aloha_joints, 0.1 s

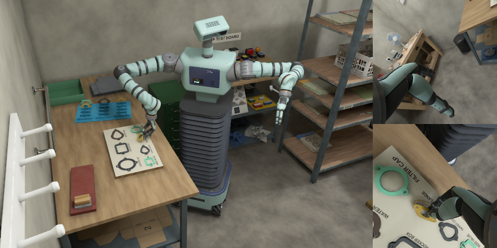R joints 77 69 -85 119 -138 87 101, 447 -272 52, 46 -58 -67, -36 57 -74, 0, tips 13 34 105, 18 43 106, 3 45 105. L joints -50 75 66 131 106 -74 39, 322 459 223, 0 0 -100, -100 0 0, 81, tips 13 10 103, 18 -89 104, 3 -89 105. Torso joints 214. Base. Camera 1857 388 1126, -81 -23 -54, -28 96 1
[-0.867, 1.308, 1.147, 2.282, 1.847, -1.297, 0.684, 1.00, 0.013, 0.010, 0.103, 0.018, -0.089, 0.104, 0.003, -0.089, 0.105, 1.349, 1.200, -1.486, 2.071, -2.406, 1.521, 1.771, 0.00, 0.013, 0.034, 0.105, 0.018, 0.043, 0.106, 0.003, 0.045, 0.105, 0.214, 0.000, 0.000, 0.000]

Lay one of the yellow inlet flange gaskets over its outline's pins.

[-0.867, 1.307, 1.148, 2.282, 1.847, -1.297, 0.683, 1.00, 0.013, 0.010, 0.103, 0.018, -0.089, 0.104, 0.003, -0.089, 0.105, 1.328, 1.184, -1.493, 2.058, -2.424, 1.509, 1.779, 0.01, 0.017, 0.048, 0.100, 0.017, 0.032, 0.102, 0.004, 0.041, 0.103, 0.214, 0.000, 0.000, 0.000]
